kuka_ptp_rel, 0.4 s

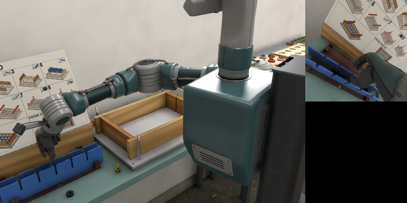R joints 85 -11 -93 71 50 -89 94, 557 230 77, -2 0 -100, 98 -18 -1, 25, tips 15 27 124, 24 66 125, 6 67 125, -10 40 66, -22 39 60. Torso joints 649. Base. Camera -253 630 660, 60 -67 -43, -76 -65 -3

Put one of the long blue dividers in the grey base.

PTP_REL {A1 -0.53, A2 0.11, A3 -0.32, A4 0.12, A5 -0.43, A6 0.26, A7 0.27}
GRIP(16.1)
SET_thumb({thumb_x -0.1, thumb_y 3.6, thumb_z 0.0})
SET_index({index_x 0.0, index_y -3.4, index_z 0.0})
SET_middle({middle_x 0.8, middle_y -4.9, middle_z -0.2})
